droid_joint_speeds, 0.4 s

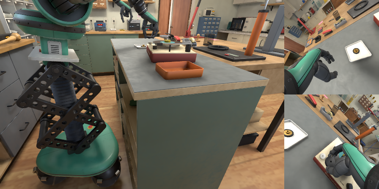R joints 128 30 -113 113 72 -72 93, 512 -42 968, -1 1 -100, 99 -11 -1, 32, tips 14 20 124, 25 66 126, 7 67 125, -10 42 56, -22 41 51. L joints 86 76 -55 118 74 -83 40, 500 297 1049, -1 0 -100, -100 0 1, 35, tips 15 -22 124, 24 -72 125, 6 -72 125, -10 -40 66, -21 -39 60. Torso joints 212. Base. Camera 18 -861 1057, 42 78 -47, 88 -47 1

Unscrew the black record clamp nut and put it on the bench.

[-0.20, -0.42, -0.01, 0.07, -0.22, 0.01, 0.39, 0.82, 0.000, 0.000, 0.000, 0.000, 0.000, 0.000, 0.000, 0.000, 0.000, -0.002, 0.002, -0.002, 0.000, 0.000, 0.000, -0.01, 0.00, -0.01, 0.00, -0.01, 0.01, 0.00, 0.64, 0.000, 0.000, 0.000, 0.000, 0.000, 0.000, 0.000, 0.000, 0.000, 0.000, 0.000, 0.000, 0.000, 0.000, 0.000, 0.005, 0.000, 0.000, 0.000]
